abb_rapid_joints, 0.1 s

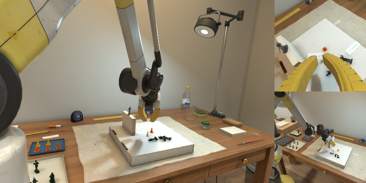R joints -34 43 151 17 57 -29, 544 428 139, 31 51 -80, 85 -53 0, 16. Torso joints 129. Camera 142 -252 420, 43 88 -19, 90 -43 5
MoveAbsJ [-34.3,43.2,150.9,16.9,57.0,-29.0], vmax, fine, tool0;
g_MoveTo 15.5;
Set_torso [129.1];

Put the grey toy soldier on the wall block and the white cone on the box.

MoveAbsJ [-32.8,36.2,150.3,17.9,57.0,-30.9], vmax, fine, tool0;
g_MoveTo 55.8;
